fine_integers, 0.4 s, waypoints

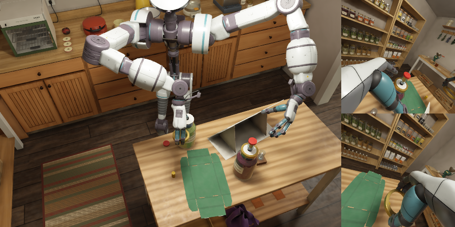R 626 152 283, 1 1 -100, 100 4 1, 80, tips 22 7 153, 34 108 154, 9 108 154. L 516 590 333, 18 -80 -58, -97 -24 2, 119, tips 21 14 152, 30 -130 154, 6 -130 154. Base. Camera 1492 271 1417, -66 -13 -74, -17 98 -2
62615,15207,28257,21687,22687,216,8028,2202,724,15339,3379,10787,15437,897,10796,15422,51631,58978,33285,18666,-14545,9528,11900,2141,1359,15192,2991,-12966,15358,579,-13017,15447,0,0,0

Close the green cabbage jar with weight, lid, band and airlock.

50796,16220,30779,22254,22186,73,6564,2364,3838,15036,3258,9261,15357,886,9171,15213,51617,58937,33254,18676,-14542,9525,11900,2134,1348,15195,2994,-12955,15362,578,-13006,15449,2,-2,0
